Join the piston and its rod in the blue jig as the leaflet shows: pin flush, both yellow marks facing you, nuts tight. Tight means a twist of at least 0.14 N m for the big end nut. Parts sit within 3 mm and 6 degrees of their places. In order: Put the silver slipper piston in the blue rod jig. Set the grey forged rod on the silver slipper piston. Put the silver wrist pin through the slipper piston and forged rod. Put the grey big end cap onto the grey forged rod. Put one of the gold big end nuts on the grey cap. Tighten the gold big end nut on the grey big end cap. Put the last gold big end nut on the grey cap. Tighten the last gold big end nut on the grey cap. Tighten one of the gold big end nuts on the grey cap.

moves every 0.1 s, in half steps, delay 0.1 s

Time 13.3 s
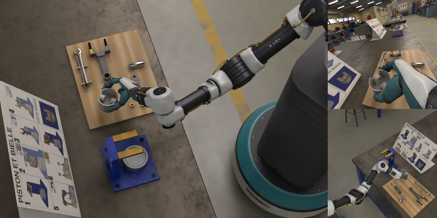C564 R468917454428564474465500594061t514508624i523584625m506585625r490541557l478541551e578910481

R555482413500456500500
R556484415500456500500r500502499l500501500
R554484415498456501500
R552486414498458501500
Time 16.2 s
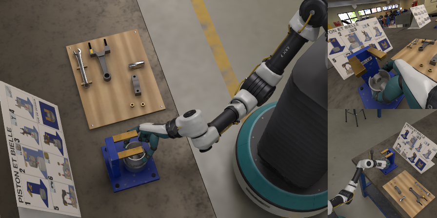C564 R487921413450564442424499565061t516508625i524584625m506585625r490543556l478542551e592915470

R502500499
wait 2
R503496501
hold
R502496499
hold
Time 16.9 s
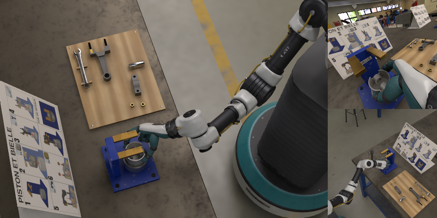C564 R487921413450565442424500565061t516508625i524584626m506585625r490543556l478542551e592916470

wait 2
Rt500510500i500496500m500496500
Rt501500500i500500501m500499500
Rt500498500i500502500m500502500
Rt500496500i500504500m500504500
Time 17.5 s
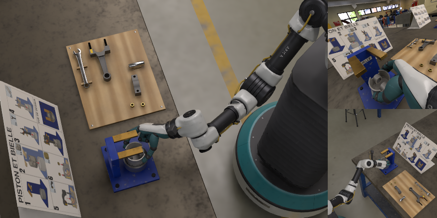C564 R487921413450565442424500565064t515506625i524585626m506586626r490543556l478542551e592915470

Rt500493500i500508499m500508500r500499502l500499501
Rr500496503l501498505
Rt500497500r500499505l500499503
Rr500499504l501498505
